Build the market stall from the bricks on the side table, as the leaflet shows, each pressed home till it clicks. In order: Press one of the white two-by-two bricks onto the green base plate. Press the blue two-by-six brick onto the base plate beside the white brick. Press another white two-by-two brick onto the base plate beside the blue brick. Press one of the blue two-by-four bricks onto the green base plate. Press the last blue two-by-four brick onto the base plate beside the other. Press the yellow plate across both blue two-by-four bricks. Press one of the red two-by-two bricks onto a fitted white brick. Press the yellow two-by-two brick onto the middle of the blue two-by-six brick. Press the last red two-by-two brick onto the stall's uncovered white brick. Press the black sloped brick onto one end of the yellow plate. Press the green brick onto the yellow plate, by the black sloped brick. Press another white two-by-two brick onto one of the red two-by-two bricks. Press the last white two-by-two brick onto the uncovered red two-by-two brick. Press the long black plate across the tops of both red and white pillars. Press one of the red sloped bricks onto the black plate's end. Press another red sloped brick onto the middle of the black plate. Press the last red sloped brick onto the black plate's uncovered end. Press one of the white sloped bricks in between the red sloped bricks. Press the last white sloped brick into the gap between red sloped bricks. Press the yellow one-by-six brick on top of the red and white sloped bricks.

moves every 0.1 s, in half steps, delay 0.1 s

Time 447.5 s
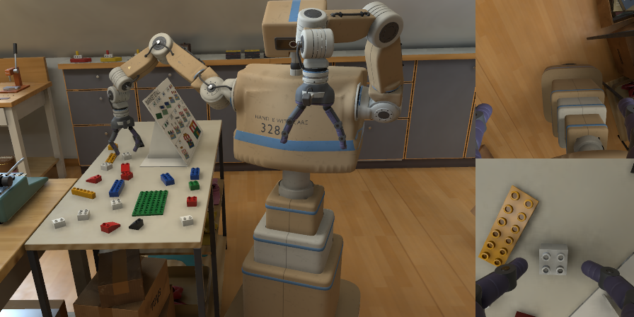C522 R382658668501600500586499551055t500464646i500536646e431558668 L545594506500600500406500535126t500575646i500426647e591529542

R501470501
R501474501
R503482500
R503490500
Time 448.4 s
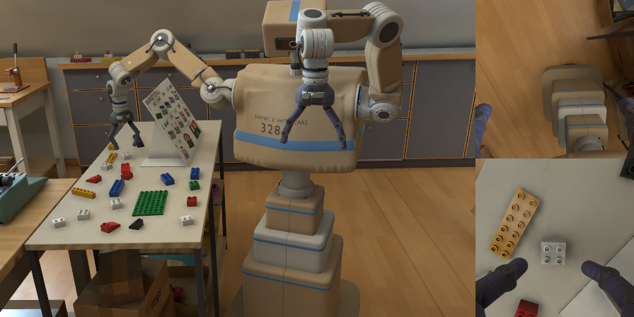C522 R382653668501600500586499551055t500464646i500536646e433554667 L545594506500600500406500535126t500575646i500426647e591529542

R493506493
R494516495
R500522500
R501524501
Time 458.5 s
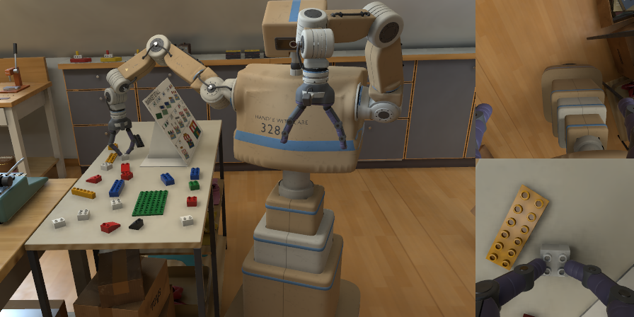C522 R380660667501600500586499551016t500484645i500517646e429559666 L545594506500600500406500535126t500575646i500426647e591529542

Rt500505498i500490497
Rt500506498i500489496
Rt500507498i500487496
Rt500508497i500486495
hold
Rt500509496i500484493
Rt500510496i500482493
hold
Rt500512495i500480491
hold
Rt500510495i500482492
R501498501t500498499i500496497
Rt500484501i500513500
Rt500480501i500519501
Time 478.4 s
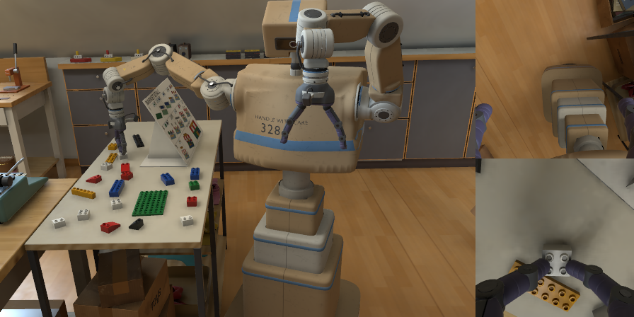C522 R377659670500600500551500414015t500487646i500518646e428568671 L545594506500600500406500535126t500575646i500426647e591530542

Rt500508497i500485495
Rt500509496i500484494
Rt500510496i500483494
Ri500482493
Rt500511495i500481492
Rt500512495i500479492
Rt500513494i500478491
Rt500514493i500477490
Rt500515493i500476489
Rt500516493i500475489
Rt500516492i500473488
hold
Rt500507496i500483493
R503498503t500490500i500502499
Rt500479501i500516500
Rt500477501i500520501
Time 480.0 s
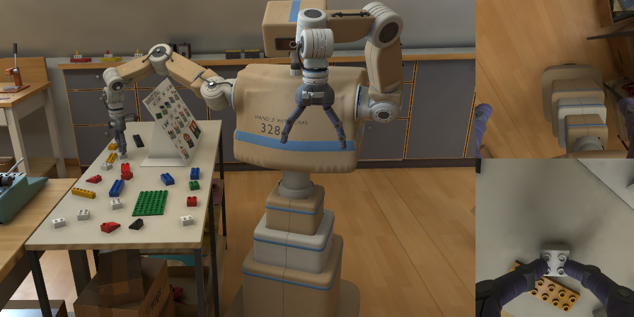C522 R377659670500600500551500414018t500482645i500517646e428568671 L545594506500600500406500535126t500575646i500426647e591530542

Rt500485500
Rt500495500i500507500
hold
hold
R501494501
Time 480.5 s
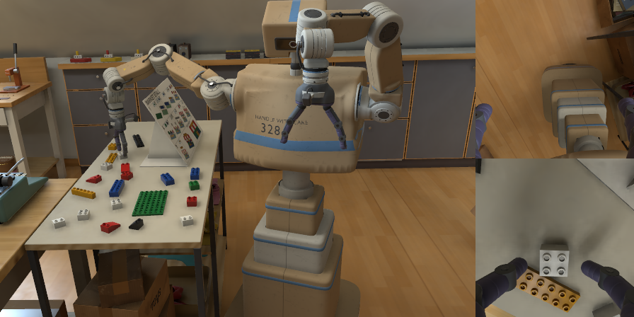C522 R377659670500600500551500414055t500463646i500535647e428568671 L545594506500600500406500535126t500575646i500426647e591529542

R501490501
R503484500
R503480500
R503474500
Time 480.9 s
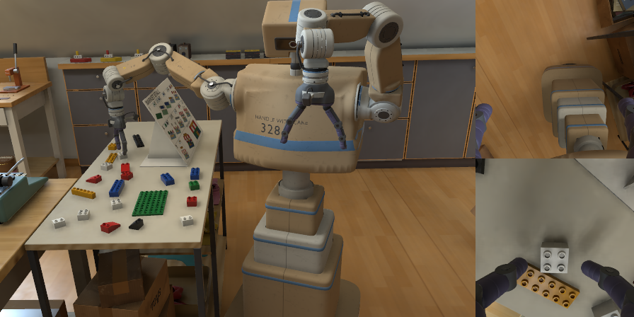C522 R377657670500600500551500414055t500464646i500535647e429567671 L545594506500600500406500535126t500575646i500426647e591530542

R503472503
R501478501
R503486500
hold
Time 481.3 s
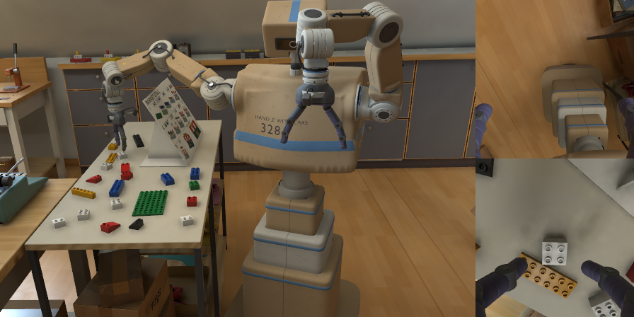C522 R377653670500600500551500414055t500464646i500535647e429565670 L545594506500600500406500535126t500575646i500426647e591529542

hold
hold
R500500506
R498506511
R499514510
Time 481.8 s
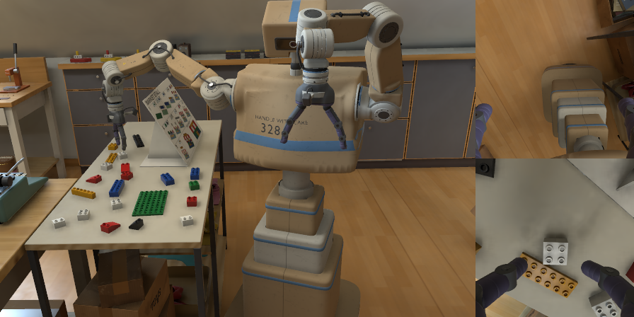C522 R376653671500600500552500414055t500464646i500535647e429564670 L545594506500600500406500535126t500575646i500426647e591529542

R502522504
R503524500
R503522500
R503510500
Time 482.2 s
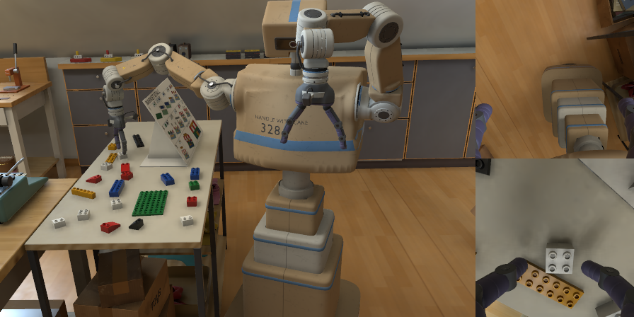C522 R376658672501600500551500414055t500464646i500535647e428567670 L545594506500600500406500535126t500575646i500426647e591530542

hold
hold
hold
Rt500505500i500495500
R501498501
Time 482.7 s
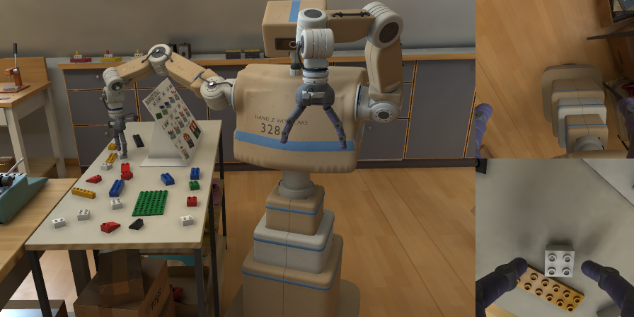C522 R376659671500600500551500414055t500464646i500535647e428568671 L545594506500600500406500535126t500575646i500426647e591529542

Rt500505500i500495500
Rt500506500i500495500
Rt500506500i500495500
Rt500506500i500495500
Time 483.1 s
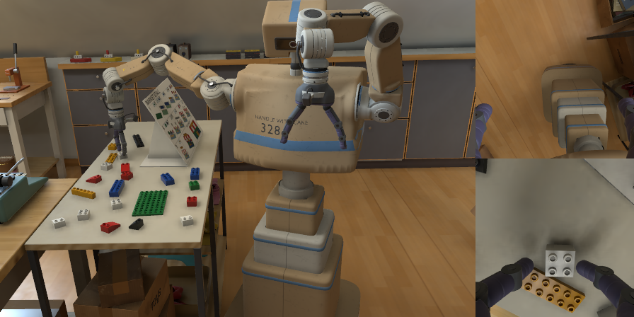C522 R376660672500600500551500414042t500471646i500529647e428568671 L545594506500600500406500535126t500575646i500426647e591530542

Rt500506500i500495500
Rt500506500i500495500
Rt500506500i500495500
Rt500506500i500495500
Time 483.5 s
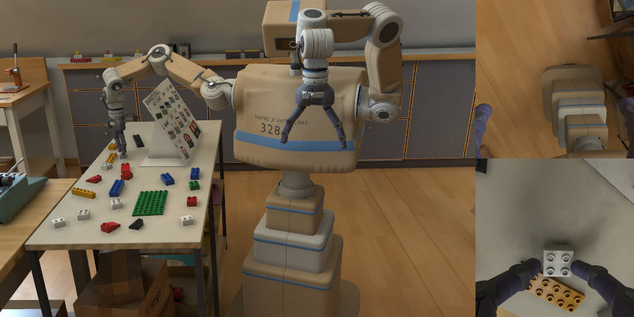C522 R376660672500600500551500414028t500479646i500523647e428568671 L545594506500600500406500535126t500575646i500426647e591530542

Rt500506500i500495500
Rt500501500i500495500
Rt500506497i500491497
Rt500508497i500489496
Rt500508497i500489496
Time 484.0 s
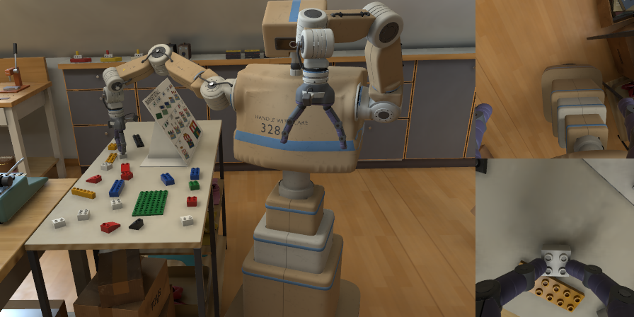C522 R376659671500600500551500414016t500485645i500517646e428568671 L545594506500600500406500535126t500575646i500426647e591529542

Rt500507498i500490496
Rt500508498i500488496
Rt500508497i500487495
Rt500509497i500485495
Rt500510496i500484494
Ri500483493
Rt500512495i500481492
hold
Rt500513494i500479491
Rt500514493i500478490
Rt500515493i500477489
Rt500512494i500480491
R503498500t500501498i500492496
R503496500t500488501i500506500
Rt500484501i500512501
R503494503t500484501i500515501
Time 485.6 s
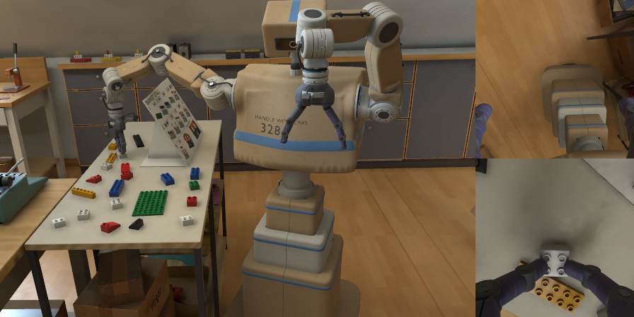C522 R376659671500600500551500414017t500483645i500517645e428568671 L545594506500600500406500535126t500575646i500426647e591530542

Rt500493500i500509501
R503496500i500503500
hold
hold
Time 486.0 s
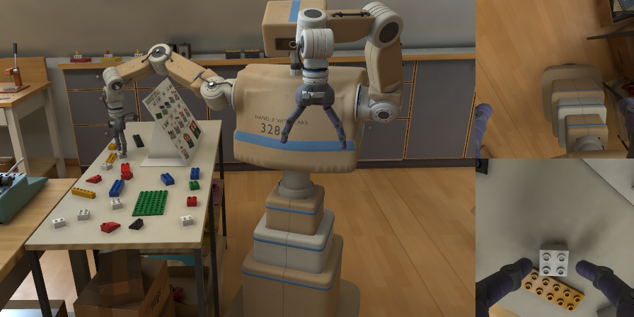C522 R376659672500600500551500414044t500469646i500530647e428568671 L545594506500600500406500535126t500575646i500426647e591529542

hold
R501498501
R500500503
R502508504
R503514503
R503510500
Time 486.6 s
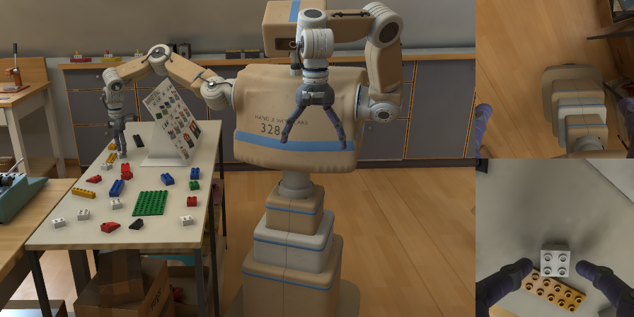C522 R376660672500600500552500414044t500469646i500530647e428569671 L545594506500600500406500535126t500575646i500426647e591529542

hold
hold
hold
Rt500505500i500495500
hold
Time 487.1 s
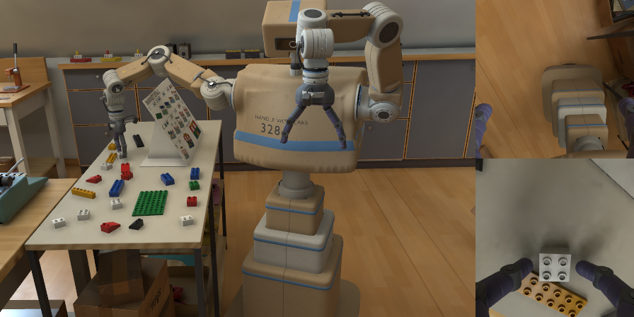C522 R376662672500600500551500414044t500469646i500530647e427569671 L545594506500600500406500535126t500575646i500426647e591529542

Rt500505500i500495500
Rt500505500i500495500
Rt500505500i500495500
Rt500505500i500495500
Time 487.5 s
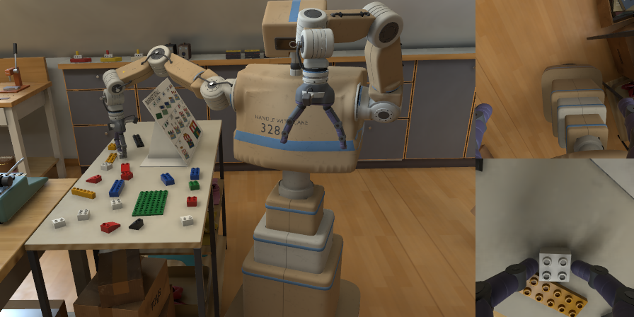C522 R376662672500600500551500414032t500476646i500524647e427569671 L545594506500600500406500535126t500575646i500426647e591530542

Rt500503499i500494498
Rt500512496i500481493
Rt500520491i500469485
Rt500523490i500467484
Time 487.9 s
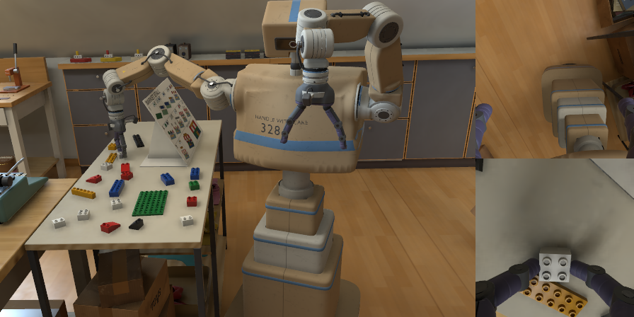C522 R376662672500600500551500414026t500478646i500521646e427569671 L545594506500600500406500535126t500575646i500426647e591530542

Rt500524490i500467484
Rt500523490
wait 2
R504480498500498500500
R507462493500494500500
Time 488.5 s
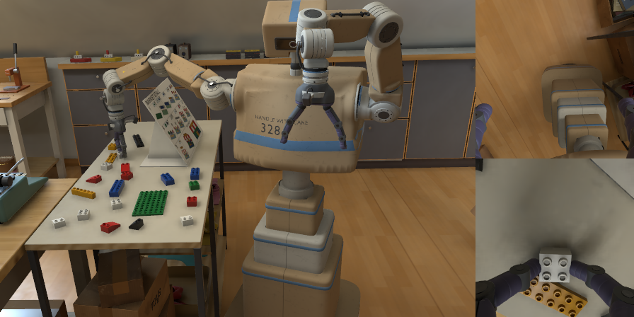C522 R376662672500600500552500414025t500479645i500521646e427569671 L545594506500600500406500535126t500575646i500426647e591530542

R515444465499478501500
R525434434499458501500
R535438407500442500500
R540454393501432499500
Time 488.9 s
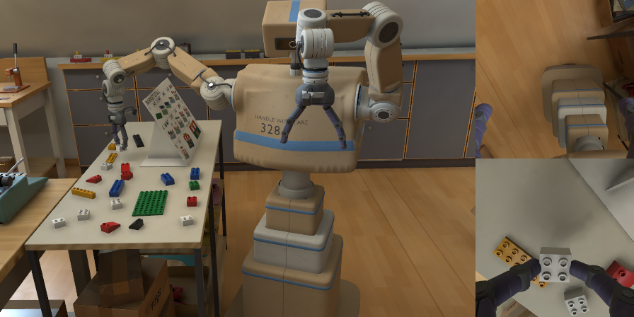C522 R379650662499600500569501428025t500479645i500521646e431562671 L545594506500600500406500535126t500575646i500426647e591529542

R543474383500426497500e495484482
R542492384499428499500
R542498384499428499500
R543498386499426499500
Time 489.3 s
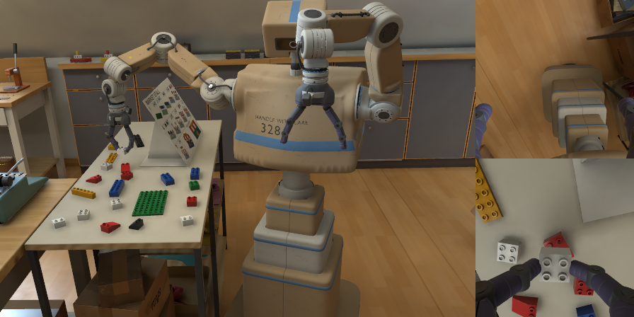C522 R388645637499600501596501474025t500479645i500521646e431557667 L545594506500600500406500535126t500575646i500426647e591530542

R543498386499426499500e469492448
R542498384497428497500e467490438
R542498384497428497500
R545498381499426499500
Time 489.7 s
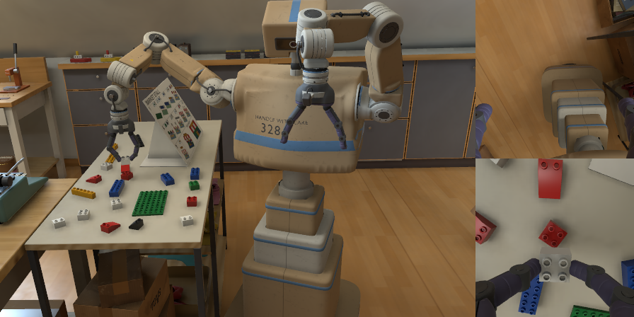C522 R396645611500600501596500528025t500479645i500521646e425555656 L545594506500600500406500535126t500575646i500426647e591529542

R542500384499428499500
R542506384499428499500
R543514383497426500500
R542520387496428499500
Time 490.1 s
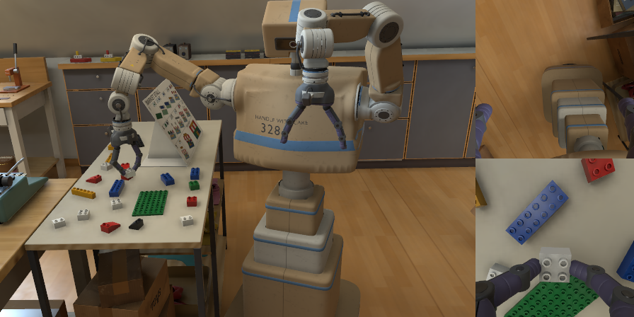C522 R405647586500600502567499574025t500479645i500521646e418554637 L545594506500600500406500535126t500575646i500426647e591529542

R542526384497428497500
R541528386499430499500
R537528396497436500500e517514394
R531524418496448499500e506530425
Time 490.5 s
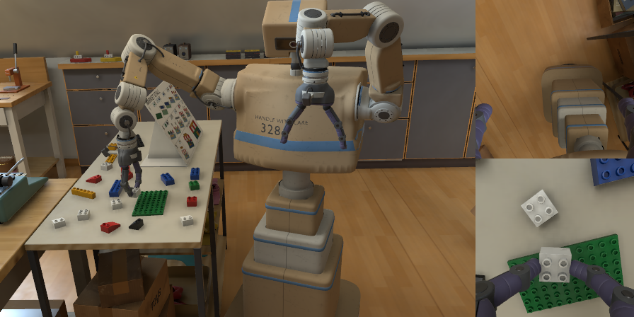C522 R414653561500600502519498598025t500479645i500521646e420552610 L545594506500600500406500535126t500575646i500426647e591529542

R521518444496464499500e502530450
R511510467496480502500e501520472
R505504486496490502500
hold
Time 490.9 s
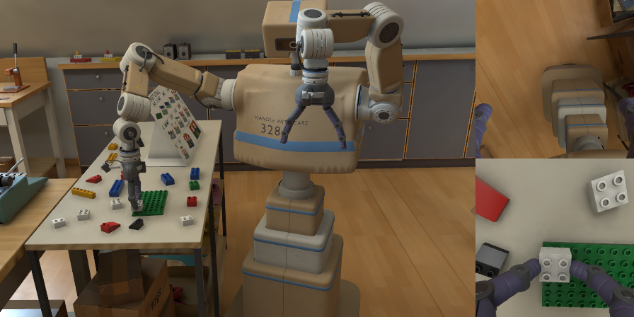C522 R418657550500600501496499600025t500479645i500521646e421557598 L545594506500600500406500535126t500575646i500426647e591529542

hold
hold
hold
R500500506499502501500
R500502508499504501500
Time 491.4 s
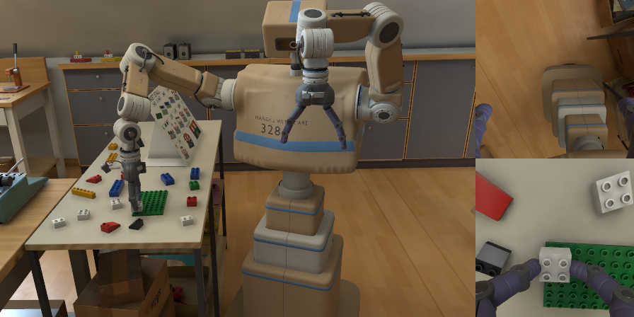C522 R418658550500600500495500600025t500479645i500521646e421557598 L545594506500600500406500535126t500575646i500426647e591529542

R502504507
R501504501
R501504501
R501504501
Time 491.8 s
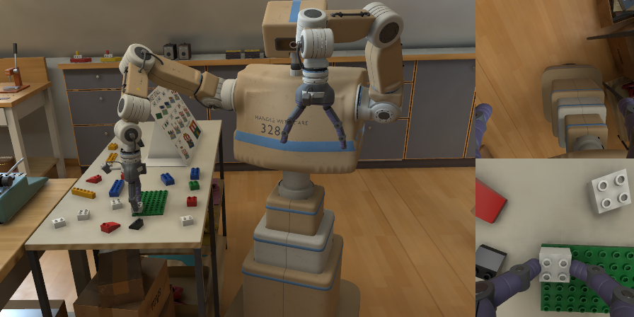C522 R417659551499600499497501600025t500479645i500521646e421558598 L545594506500600500406500535126t500575646i500426647e591529542

R503506503
R503510503
R504514504
R503514503
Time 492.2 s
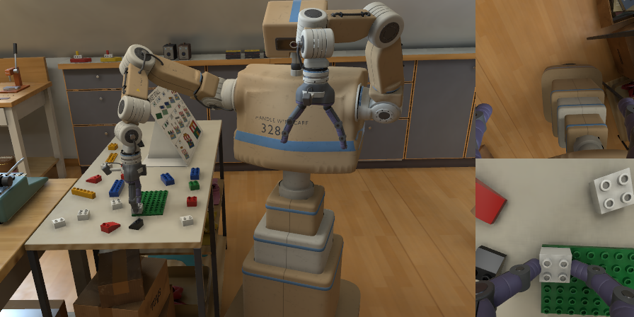C522 R418660551499600499496501600025t500479645i500521646e420559598 L545594506500600500406500535126t500575646i500426647e591529542

R504512504
R504510504
R503504503
R503498503
R503496503
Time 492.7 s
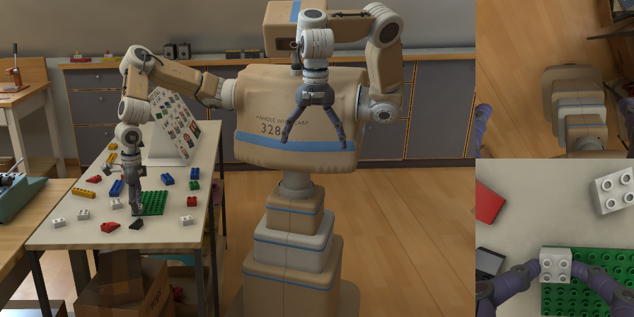C522 R417661551499600499497501600025t500480645i500521645e420559598 L545594506500600500406500535126t500575646i500426647e591530542

hold
hold
Rt500512496i500482494
R501496501t500501500i500499500
R501494501t500498500i500502500
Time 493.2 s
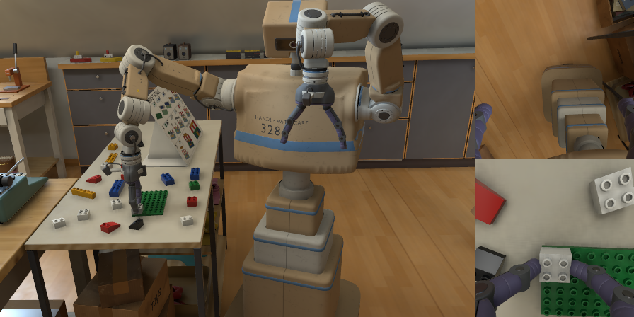C522 R418660551499600499497501600026t500479645i500521646e420559598 L545594506500600500406500535126t500575646i500426647e591529542

R501492501t500496500i500504500
R502478504t500490500i500510500
R499462507500506500500t500487500i500513500
R489458525500526500500t500491500i500510500
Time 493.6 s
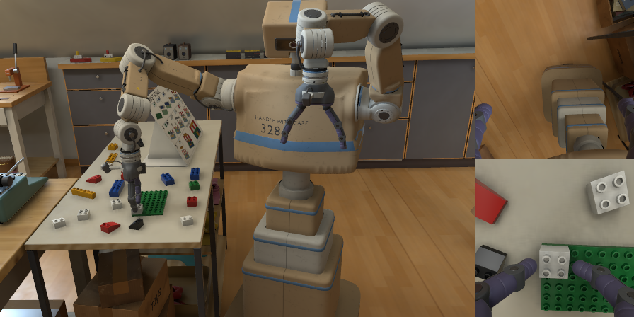C522 R417657551499600499497501600041t500471646i500528646e421558599 L545594506500600500406500535126t500575646i500426647e591529542

R474464547500550500500i500505500
R460478566500572500500
R450492579501584499500
R448496582501588499500
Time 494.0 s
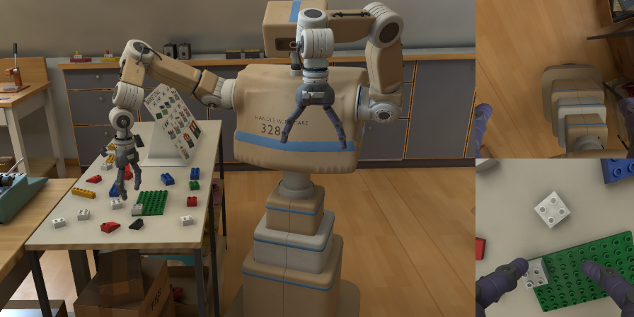C522 R410652562500600499538501592054t500465646i500535646e418556610 L545594506500600500406500535126t500575646i500426647e591529542

R448496582500590500500e476536575
R449500583503592500500e484530569
R449502583503590500500e495516557
R454506575504580501500e501508547
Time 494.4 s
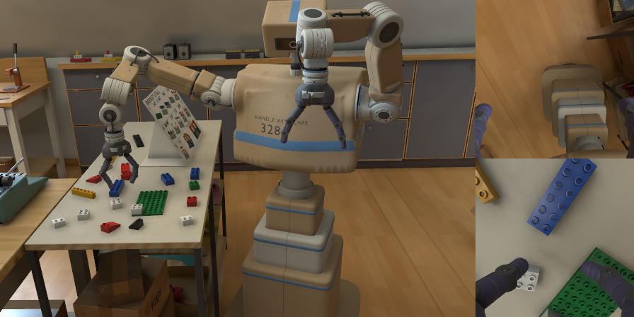C522 R399652580501600499588500547054t500465646i500535646e413563628 L545594506500600500406500535126t500575646i500426647e591529542

R464508561501566501500e503502532
R474508547501548501500e503500521
R485504529501528501500e500504508
R492500515501512501500
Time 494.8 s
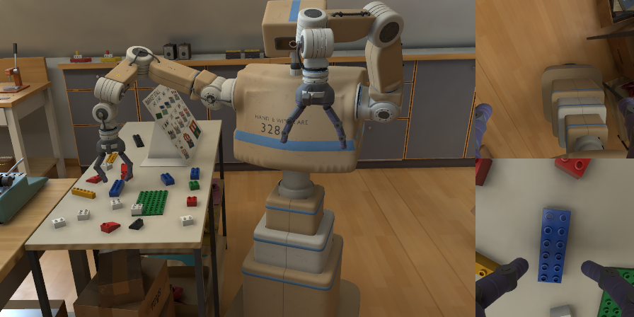C522 R391655591501600499600499506054t500465646i500535646e413564637 L545594506500600500406500535126t500575646i500426647e591529542

R500496506501504501500
hold
hold
hold
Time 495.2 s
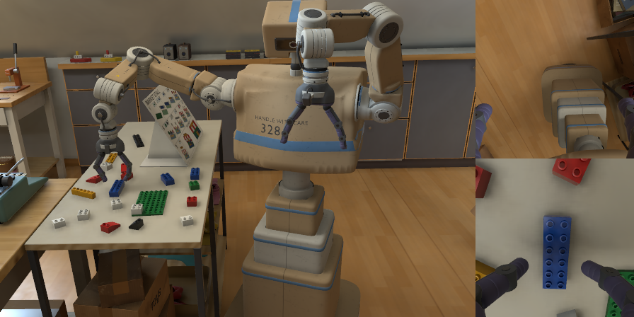C522 R391655592500600500600500502054t500465646i500535646e413565638 L545594506500600500406500535126t500575646i500426647e591530542

R503514503t500504500i500495500
R503530503
R503530503t500504500
R504520501t500504500i500495500
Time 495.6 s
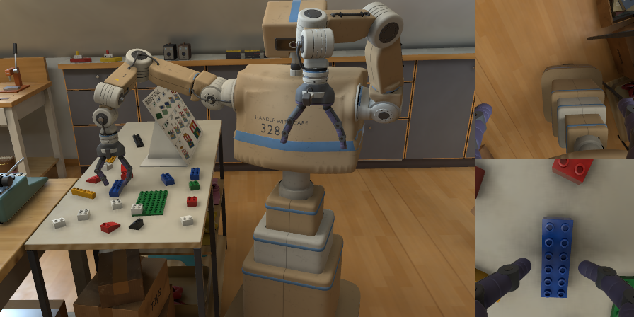C522 R391659593500600500600500502047t500468646i500532646e412567637 L545594506500600500406500535126t500575646i500426647e591530542

R504510501t500504500
R503502503t500504500i500495500
Rt500504500i500496500
Rt500504500i500496500
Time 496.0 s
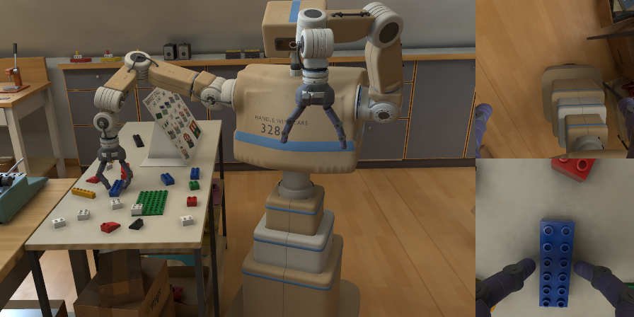C522 R391662593500600500600500502038t500473646i500527646e412569637 L545594506500600500406500535126t500575646i500426647e591530542

Rt500504500i500496500
Rt500504500i500496500
Rt500504500i500496500
Rt500500501i500499500
Rt500508497i500486495
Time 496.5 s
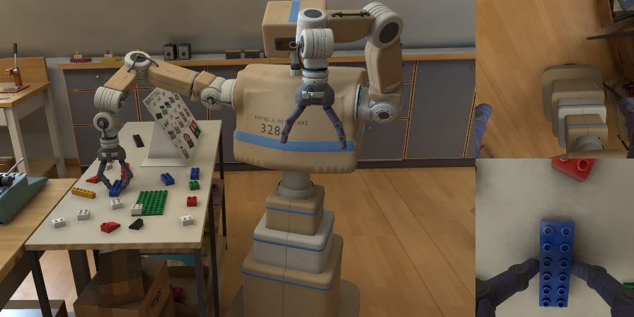C522 R391662593500600500600500502029t500477646i500523647e412569637 L545594506500600500406500535126t500575646i500426647e591530542

Rt500517493i500474489
R507494498t500523489i500467484
R520476483t500522490i500468485
R541456464t500522491i500467485
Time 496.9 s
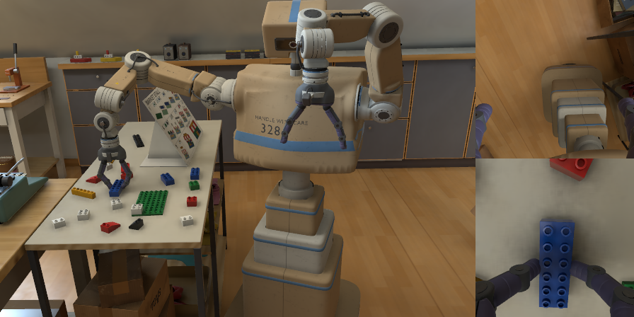C522 R392661592500600500600500502025t500479645i500521646e412569637 L545594506500600500406500535126t500575646i500426647e591530542

R569438438
R589430419500498500500
R590456417
R578490428500498497500
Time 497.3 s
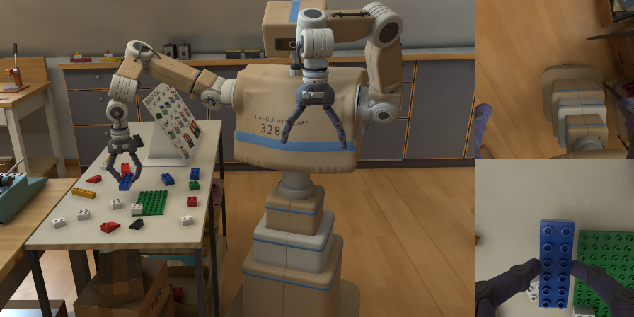C522 R406649577499600500600501503025t500479645i500521646e415559629 L545594506500600500406500535126t500575646i500426647e591529542

R555518450
R534530471
R516520488
hold
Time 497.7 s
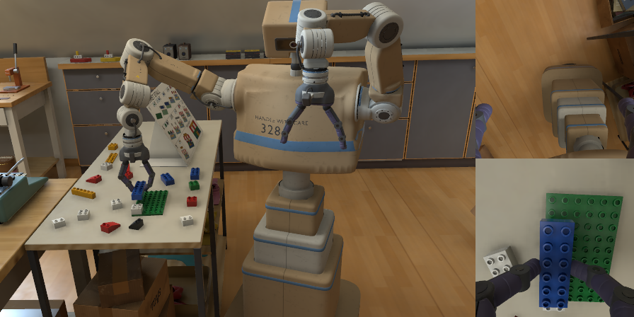C522 R416653567500600501600500504025t500479645i500521646e417556616 L545594506500600500406500535126t500575646i500426647e591529542

hold
hold
hold
R503504500
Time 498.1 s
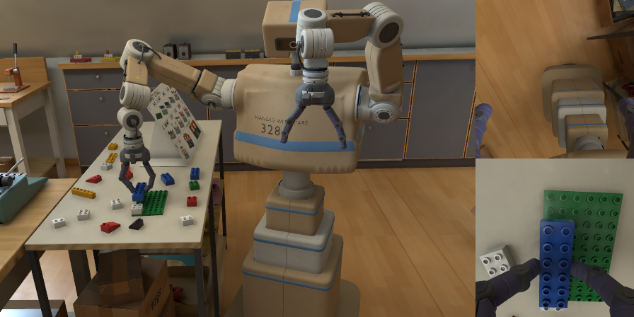C522 R417654567500600500600500504025t500479645i500521646e417556615 L545594506500600500406500535126t500575646i500426647e591529542

R501510501
R501514501
R501516501
R501514499
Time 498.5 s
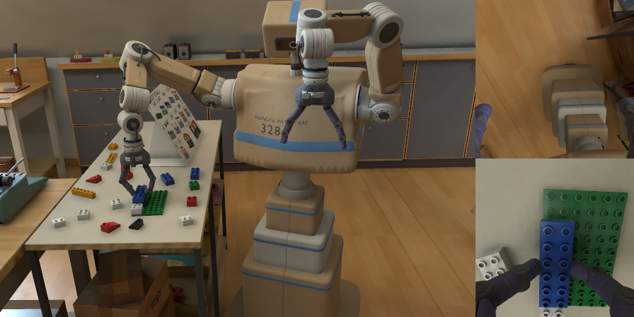C522 R417657567500600500600500504025t500479645i500521646e416558615 L545594506500600500406500535126t500575646i500426647e591529542

R503512497
R504508498
R503506503
R503506503
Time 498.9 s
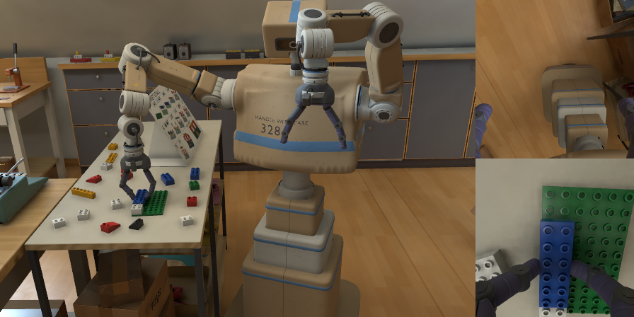C522 R417660566500600500600500503025t500479645i500521646e416559613 L545594506500600500406500535126t500575646i500426647e591529542

R503510503
R503514503
R503516505
R503516505
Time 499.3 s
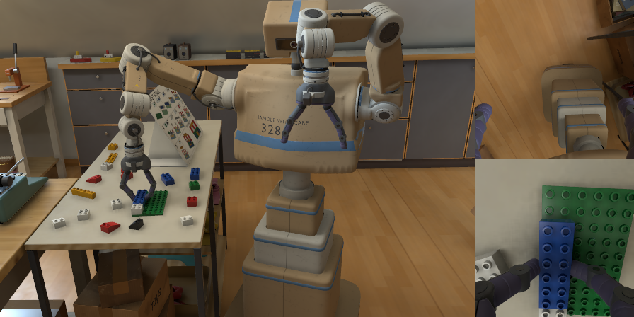C522 R417660566500600500600500503025t500479645i500521645e415560613 L545594506500600500406500535126t500575646i500426647e591529542

hold
R502508504
R502502504
R502500504
hold
